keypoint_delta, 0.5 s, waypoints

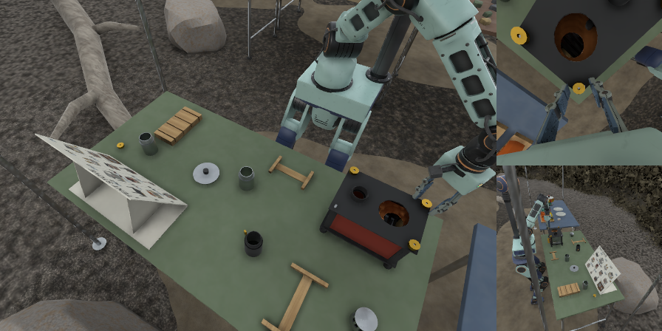R 511 680 385, -1 100 1, -44 -1 90, 48. Base. Camera 866, 0 80 60, 100 0 0

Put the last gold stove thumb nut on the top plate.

R497477502500500499500500499 B500500500
